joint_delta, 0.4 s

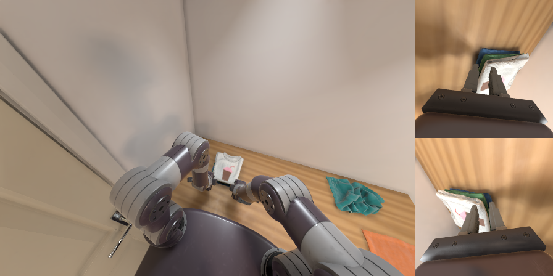R joints -35 -2 95 73 -149 20 89, 378 -16 885, 51 14 -85, -85 -2 -52, 26. L joints -12 3 84 94 4 -33 -78, 372 129 887, 53 -8 -85, 85 8 52, 26. Torso joints 792. Base. Head 20 48. Camera 15 27 1666, 63 23 -74, 34 -94 0

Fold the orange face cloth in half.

R531459440570516420459500 L536453444555436597527500 B500500500
